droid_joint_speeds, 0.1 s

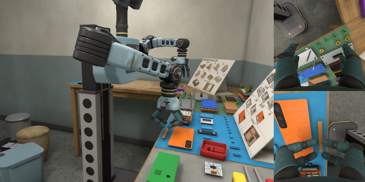R joints 105 71 -121 131 83 -74 -119, 357 -251 24, 0 0 -100, -100 4 0, 9, tips 19 -13 109, 19 13 109, -19 13 109, -19 -13 109. L joints 33 107 -26 130 106 -87 -89, 331 369 154, 0 0 -100, 50 87 0, 112, tips 19 66 131, 19 -66 131, -19 -66 131, -19 66 131. Torso joints 627. Base. Camera 467 -937 321, -32 92 -21, 94 33 1

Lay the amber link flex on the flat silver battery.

[-0.03, 0.05, -0.02, -0.02, -0.04, 0.02, -0.06, 0.92, 0.000, 0.000, 0.000, 0.000, 0.000, 0.000, 0.000, 0.000, 0.000, 0.000, 0.000, 0.000, 0.00, 0.00, 0.00, 0.00, 0.00, 0.00, 0.00, 0.00, 0.000, 0.000, 0.000, 0.000, 0.000, 0.000, 0.000, 0.000, 0.000, 0.000, 0.000, 0.000, 0.000, 0.000, 0.000, 0.00]
